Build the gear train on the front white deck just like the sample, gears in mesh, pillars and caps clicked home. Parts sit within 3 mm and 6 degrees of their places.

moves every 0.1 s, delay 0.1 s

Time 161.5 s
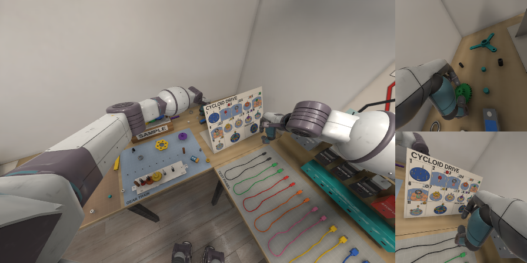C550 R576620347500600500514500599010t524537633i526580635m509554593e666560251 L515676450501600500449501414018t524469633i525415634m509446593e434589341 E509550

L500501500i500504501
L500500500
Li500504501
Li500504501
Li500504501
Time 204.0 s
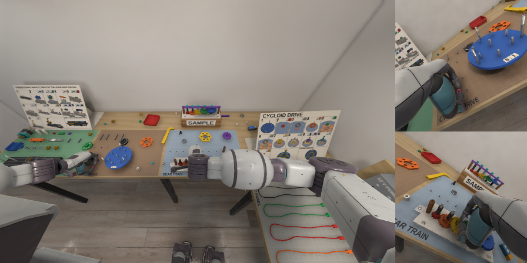C550 R496668338499600507500493600000t524543633i527571635m509556579e612611294 L353679332500600500500500400003t524459632i527424633m508447586e328540233 E509550

Lt500499500m500500496
Lt500498500i500503500m500500496
Lt500497500m500500497
Li500502500m500499498
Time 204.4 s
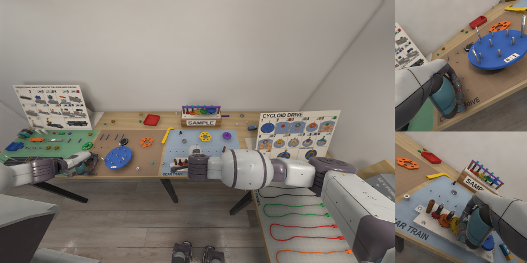C550 R496668338499600507500493600000t524543633i527571635m509556579e612611294 L353679332500600500500500400001t524458632i527427634m509447581e328540233 E509550

Lt500497500i500502500m500498498
Li500503499
Lt500497499
Li501503499
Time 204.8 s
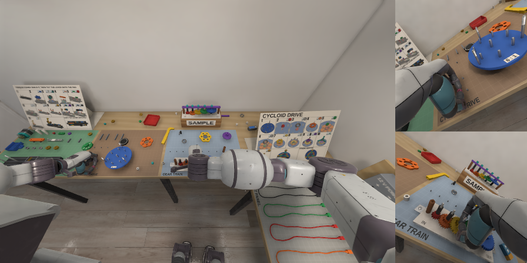C550 R496668338499600507500493600000t524543633i527571635m509556579e612611294 L353679333500600500500500400000t524457633i527428634m508445579e328540233 E509550

hold
L500499500
L500495500t501497499i500503499
L500488500
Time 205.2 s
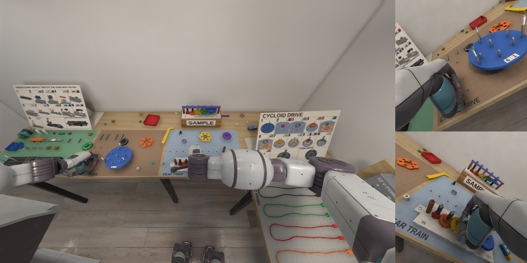C550 R496668338499600507500493600000t524543633i527571635m509556579e612611294 L353678332500600500500500400000t524457632i528428635m508445579e328540233 E509550

L500474501
L500462500
L500461500
L500470500499500500500
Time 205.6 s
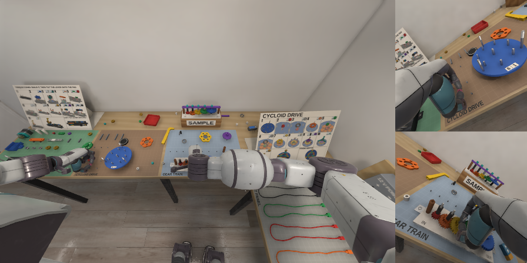C550 R496668338500600507500493600000t524543633i527571635m509556579e612611294 L353667332500600501500501400000t524457632i527428635m508445579e329531228 E509550

L500484501
hold
hold
hold
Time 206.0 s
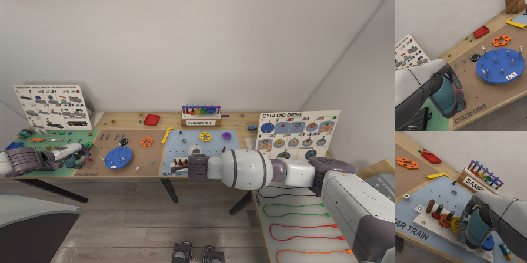C550 R496668338499600507500493600000t524543633i527571635m509556579e612611294 L353661333500600500500500400000t524457632i527428635m508445579e329528227 E509550

hold
hold
R500501500t501503499i500497498 L500498500t501495498i501505498
R500500500t499500500i500499500 L500495500
Rt500499500i500501500 L501487500t501494498
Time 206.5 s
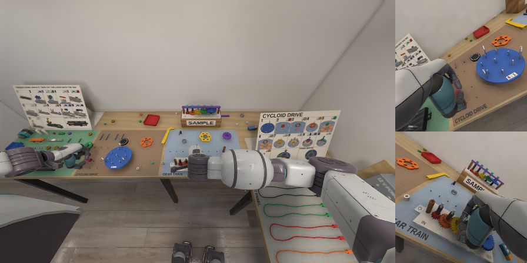C550 R496668338500600507500493600000t524543633i527571635m509556579e612611294 L353660332500600500500500400000t524456632i527428635m508445579e329527227 E509550

Rt500499500 L504479501i501505498
Ri500501500 L511474503
Rt500499500i500501500 L520474505
R500498500t500495500i499505499m500500501 L532480508t500496499e500502498
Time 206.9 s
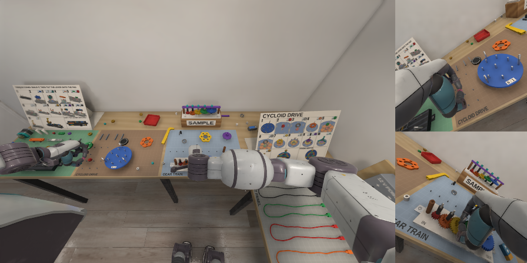C550 R496668338500600507500493600002t524542633i527573635m509556579e612611294 L356652333500600500501500400000t525456632i527428635m508445579e330521225 E509550

R500495500t501492500i499508500m500499506 L542488511t500498500i500503499
R500486500t501495500m500498509 L550495513t500497499i500504498
R502478501t501499500i500503500m500498509 L553498515
R508470502t500501500m500500507e508485506 L555500515t501495498i501505498
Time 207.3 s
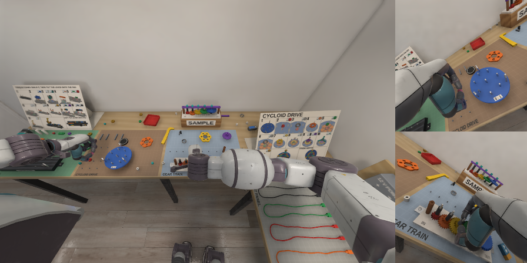C550 R497664338500600507500493600011t524535633i526580635m509554586e613610295 L373647338500600500501500400000t524456633i527428635m508445579e329528229 E509550

R515467503499500500500i500499500m500501505e515480504 L556501515
R527470504e525477497 L556500514t501494497i501506497
R537478505498500500500e534477488 L556500514
R547485506e543475480 L555500514i501506497
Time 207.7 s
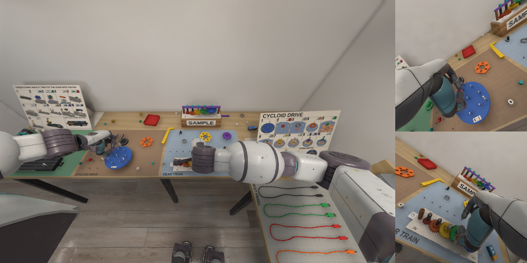C550 R505652339500600507500493600010t524536633i526580635m509554592e622601294 L396647344500600500501500400000t524456633i527429635m508445579e329538243 E509550

R553488507498500500500e546474474 L556500514
R555491508e546472469 L556500513
R555492508498500500500e544472466 L556500512
R555491508e541470464 L555499508501500500500
